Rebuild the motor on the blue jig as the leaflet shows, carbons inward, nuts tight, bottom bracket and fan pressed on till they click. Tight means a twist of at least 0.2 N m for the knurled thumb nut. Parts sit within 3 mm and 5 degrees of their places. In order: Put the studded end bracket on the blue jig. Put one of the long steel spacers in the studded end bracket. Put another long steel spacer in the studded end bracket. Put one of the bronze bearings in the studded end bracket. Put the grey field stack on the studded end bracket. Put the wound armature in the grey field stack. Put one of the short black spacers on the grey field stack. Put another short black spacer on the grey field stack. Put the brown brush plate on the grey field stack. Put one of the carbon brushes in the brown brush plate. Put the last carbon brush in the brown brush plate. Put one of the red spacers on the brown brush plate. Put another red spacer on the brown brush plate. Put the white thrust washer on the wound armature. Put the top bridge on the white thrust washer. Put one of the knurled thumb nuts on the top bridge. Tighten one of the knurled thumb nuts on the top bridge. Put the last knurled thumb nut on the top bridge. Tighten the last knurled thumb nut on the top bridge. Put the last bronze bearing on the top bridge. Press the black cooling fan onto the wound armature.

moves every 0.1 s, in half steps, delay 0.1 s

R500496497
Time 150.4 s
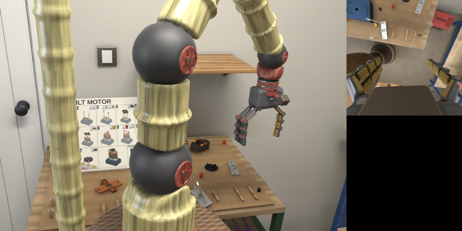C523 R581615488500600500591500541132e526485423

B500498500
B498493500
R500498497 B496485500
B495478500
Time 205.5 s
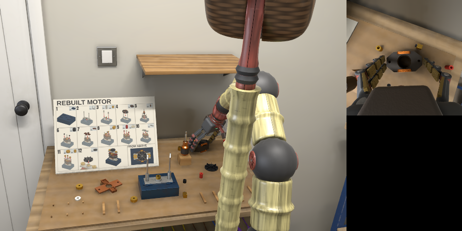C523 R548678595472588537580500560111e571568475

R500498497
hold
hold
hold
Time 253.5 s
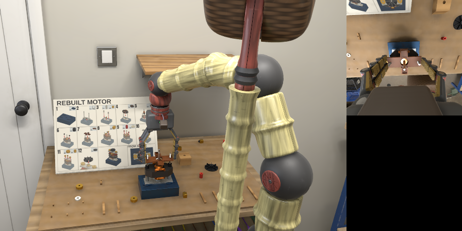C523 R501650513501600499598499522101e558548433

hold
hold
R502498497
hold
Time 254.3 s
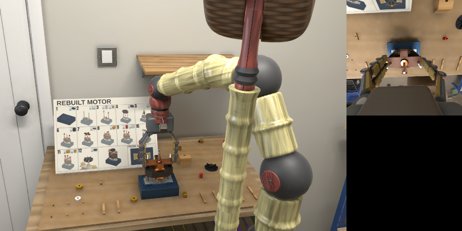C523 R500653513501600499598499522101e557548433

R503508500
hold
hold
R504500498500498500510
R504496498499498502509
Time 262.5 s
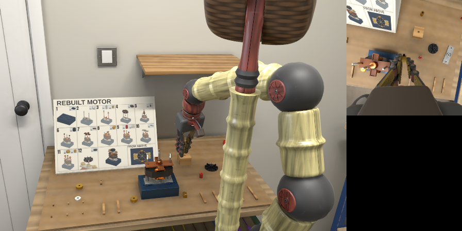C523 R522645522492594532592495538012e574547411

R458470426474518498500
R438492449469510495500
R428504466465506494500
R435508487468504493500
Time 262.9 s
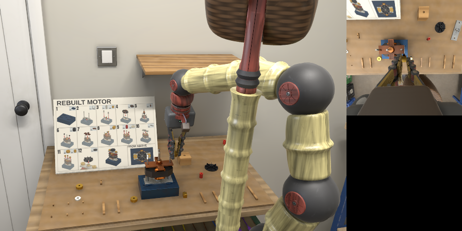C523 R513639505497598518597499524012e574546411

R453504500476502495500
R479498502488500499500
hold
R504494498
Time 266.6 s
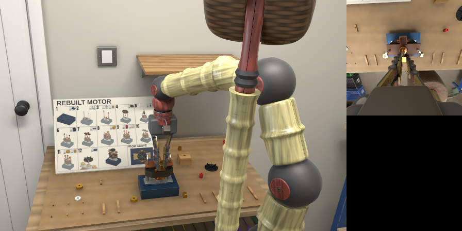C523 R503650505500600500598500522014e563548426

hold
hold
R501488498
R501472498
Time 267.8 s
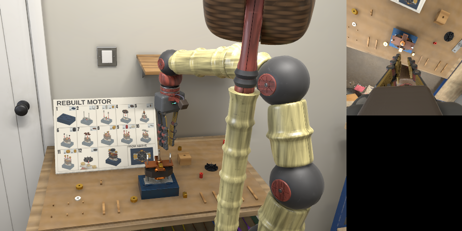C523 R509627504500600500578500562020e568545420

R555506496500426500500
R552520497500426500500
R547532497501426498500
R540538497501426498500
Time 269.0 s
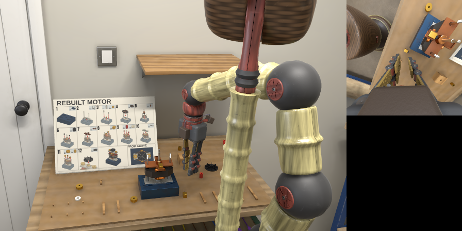C523 R528653503500600500430501571023e572547415

R506554499502426501500
R504554498502426501500
R504550498502428501500
R504546498500434500500
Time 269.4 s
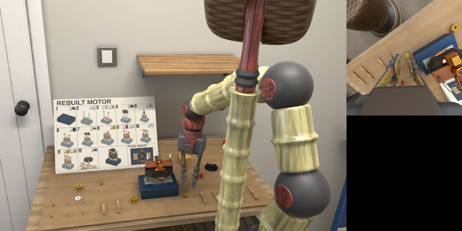C523 R529666503500600500403500524023e570548419

R503538500500446500500
R501526498502462501500
R502514497502478501500
R503502500500490500500
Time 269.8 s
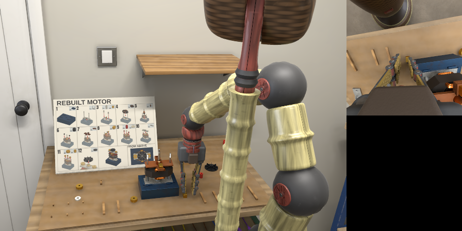C523 R529674503500600500401500488023e568549423

R503498500
hold
hold
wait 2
R504494498
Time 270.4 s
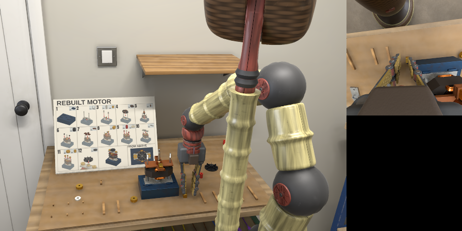C523 R529674503500600500401500486023e568549423

hold
R502496497
hold
hold
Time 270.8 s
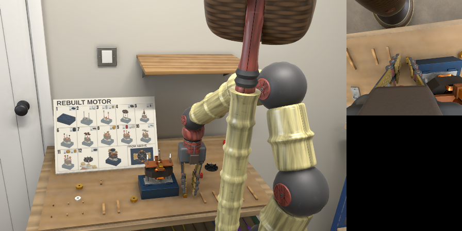C523 R529674502500600500401500486023e568549423

R494500498500502500500
R486504495500506500500
R486510495
R491512496500502503500
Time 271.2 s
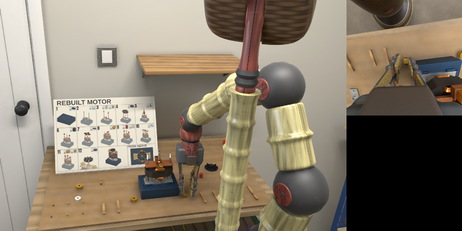C523 R527676502501600500401501489023e567550424

R497512498500502503500
R501510498500502500485
R501506498500500500500
R501500498
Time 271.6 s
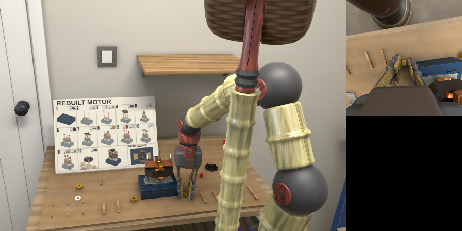C523 R526678502500600500401500489023e566550425

hold
hold
hold
hold
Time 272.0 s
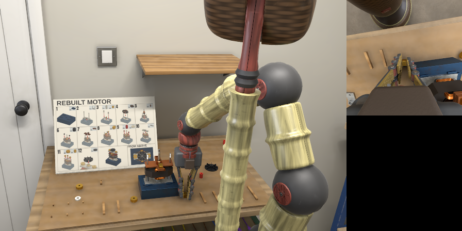C523 R526678501500600500401500489013e566550425

hold
R503494500
R503484500500504500500
R503468500500514500500
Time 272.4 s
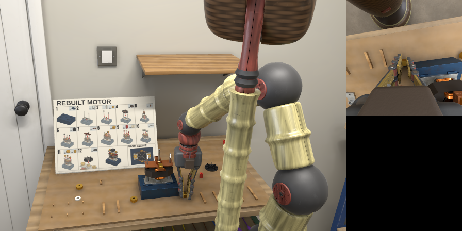C523 R526677501500600500400500490013e567550425

R501446498500534500500
R500428500500554500500
R502414501500568500500
R502404501500574500500
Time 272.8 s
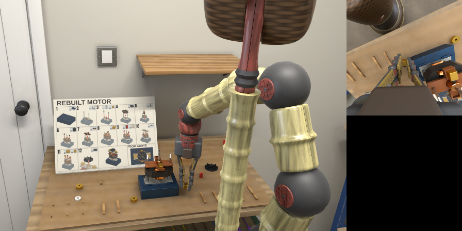C523 R526666501500600500402500520013e569548420

R500400500500576500500
R498400503500576500500
R498402503497576500500
R496402505497576500500
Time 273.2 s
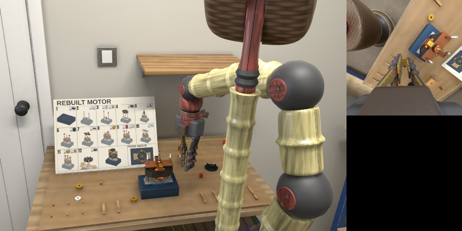C523 R525645502500600501428499570013e572546414

R491402508498576499500
R486402512500576500500
R477408518500576500500
R468416523500574500500
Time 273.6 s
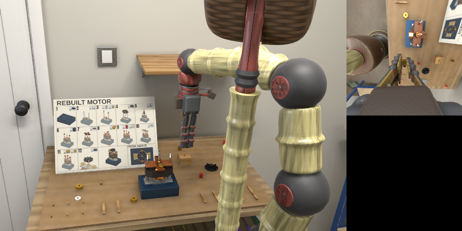C523 R522621504500600500484500599013e572544413

R455434534500572500500
R446452539500568500500
R441478543499564502500
R442500541499562502500
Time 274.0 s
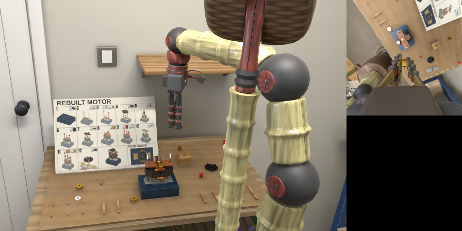C523 R512611512501600500529500596013e568544421

R451526536502560501500
R460546527502558501500
R471568518502564501500
R482584514502572501500
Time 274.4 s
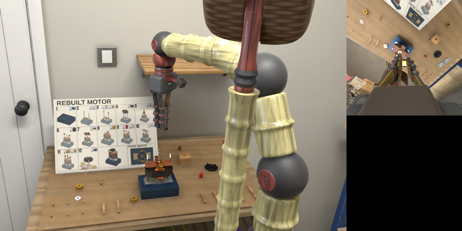C523 R502618519500600500568500573013e560547431

R491590508502570501500
R496580505502564501500
R499558502502548501500
R501536498502532501500
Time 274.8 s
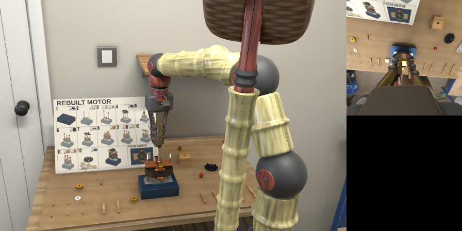C523 R499638521500600500596500529013e557549436

R502516497499516502500
hold
R503498500500500500500
hold
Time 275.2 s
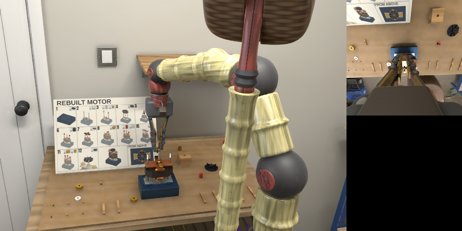C523 R499640521500600500598500521013e557549436

R503500500502500501500
R504508501505500506500
R504518501509500514500
R506522499511500518500
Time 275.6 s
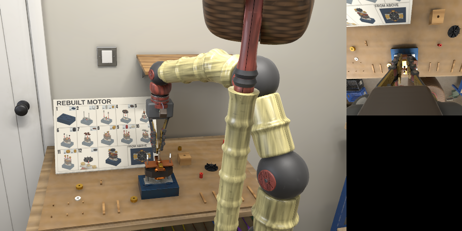C523 R499642521497600502598502522013e557549435

R506520499512502517500
R506518499507500510500
R503514500
R503508500
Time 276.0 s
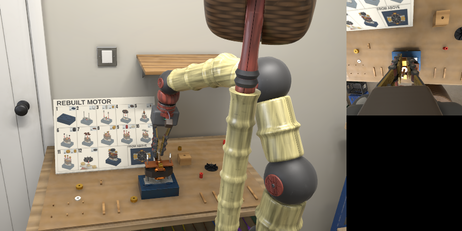C523 R500647521487599509597510522013e562548430

R506502499
R507498498501500498500
R507498498502502497500
R504500495503502490500
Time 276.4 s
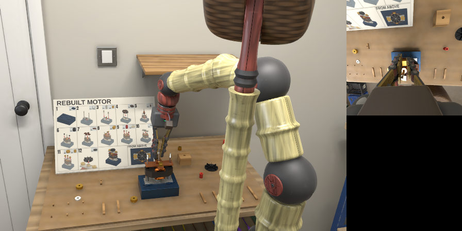C523 R500648521488599509597510522013e562549430

R504502495502500484500
R501502496496500485500
R501502498490500490500
R502504501485500494500
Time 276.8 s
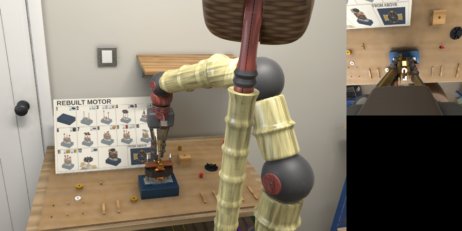C523 R499648521498600509598501521013e559549432

R500504503484500495500
R500502503
R502502501
hold
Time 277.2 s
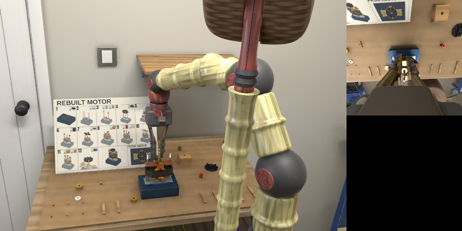C523 R499649522500600499598500521013e555551438

hold
hold
R503500500500500500510
R503496500500500500509
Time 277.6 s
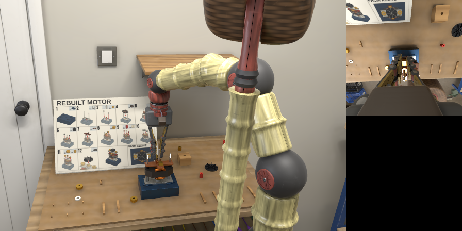C523 R499649522500600500598500521013e555551438

R503480500
R503460500
R503436500
R504424498
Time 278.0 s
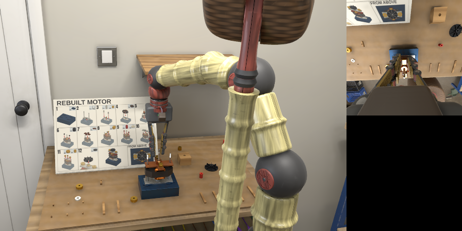C523 R499644522500600500598500521022e556550437

R512436501
R521456506500500500510
R540472513
R560480520
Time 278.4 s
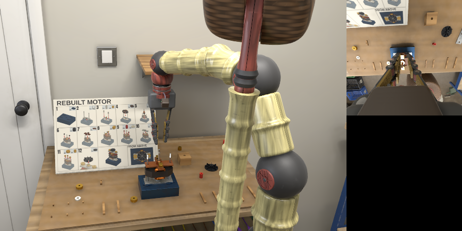C523 R502632522500600500598500521022e558549435

R578500526
R587526527
R587558527
R584580528500498500500
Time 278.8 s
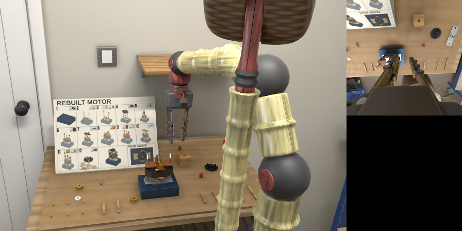C523 R521637529500600500598500521032e563548435

R581594525
R578598523
R572594521
R563584519
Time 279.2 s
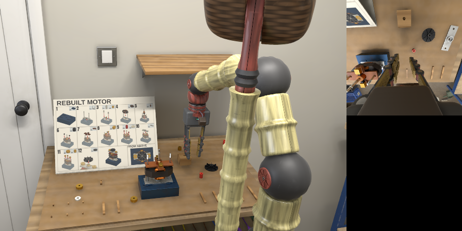C523 R537658534499600499598501521032e565551441

R546564515
R530540510
R516516505
hold
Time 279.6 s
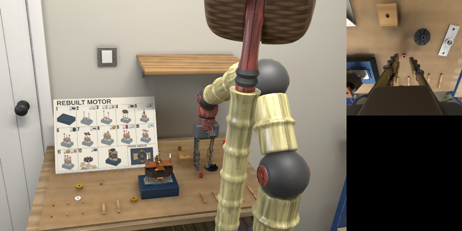C523 R544668536499600499598501521032e566553445

hold
R498498499
hold
hold
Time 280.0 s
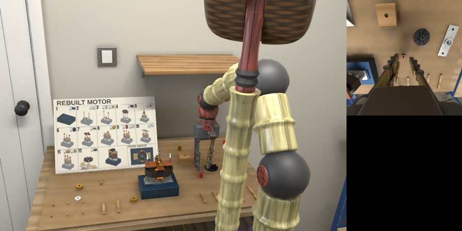C523 R544668536500600500598500522032e566553445

hold
R500498497
hold
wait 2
R500514500500500500493
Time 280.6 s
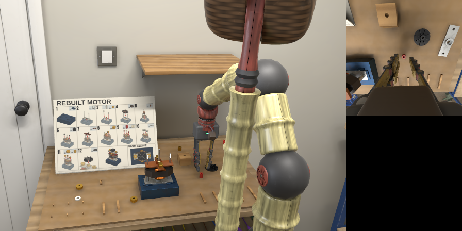C523 R544669536500600500598500522032e566553445

R499530502
R500542500
R500544500
R501534498
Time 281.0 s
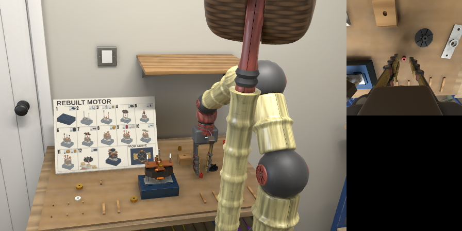C523 R544675537500600499598500522030e565555448

R501520498
hold
R501502498
hold
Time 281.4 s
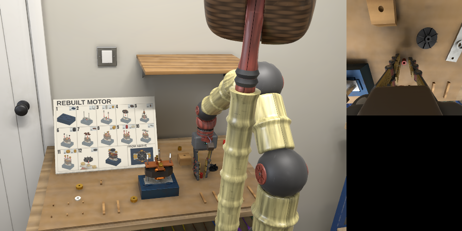C523 R544680537500600500598500522025e565556450

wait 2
R501500498500500500490
R501500498500500500490
R501500498500500500490
hold
R501500498500500500485
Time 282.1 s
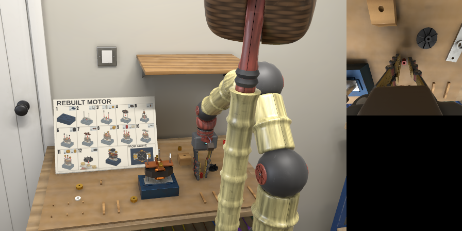C523 R544680537500600500598500522019e565556450

hold
hold
hold
hold
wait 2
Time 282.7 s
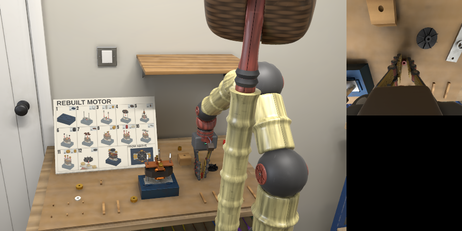C523 R544680537500600500598500522013e565556450

hold
hold
hold
R501496498500500500492
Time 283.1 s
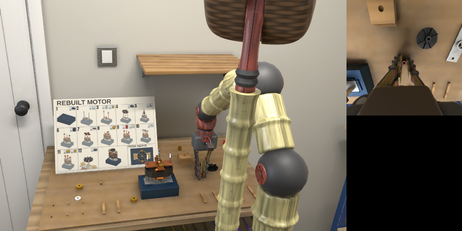C523 R544680537500600500598500522012e565556450

R501480498
R497460498
R483440492
R465428487
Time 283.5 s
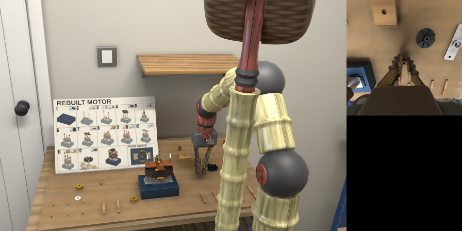C523 R542673536500600500598500522011e565554446

R440414483
R420408477
R408408474
R403412473
